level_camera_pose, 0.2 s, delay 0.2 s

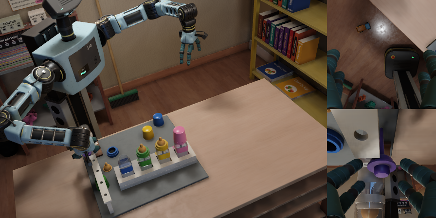R -450 1007 969, -22 82 53, -92 0 -39, 51, tips 18 -33 131, 19 34 131, -19 34 131, -19 -34 131. L 34 853 1399, 0 100 0, -46 0 -89, 112, tips 19 66 131, 19 -66 131, -19 -66 131, -19 66 131. Base. Camera 1107, -7 64 76, 99 11 0
R387752492478582553408500461051t500500500i500500500m500500500r500500500 L509713600500600500454500411112t500500500i500500500m500500500r500500500 B500500500

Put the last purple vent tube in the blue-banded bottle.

R387752492478582553408500462038t500509500i500491500m500491500r500509500
